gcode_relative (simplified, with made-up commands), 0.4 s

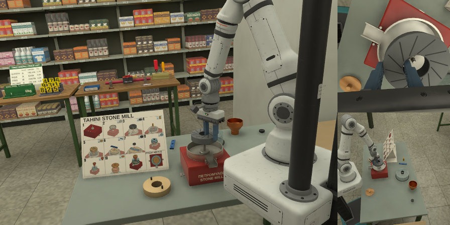R 382 63 191, 0 0 -100, 98 17 0, 37. Base. Camera -403 692 648, 83 -46 -32, -50 -86 -8

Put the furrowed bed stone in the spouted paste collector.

G91 G1 X1.7 Y0.2 Z-21.0 A0.0 B0.0 C0.0 S0.6
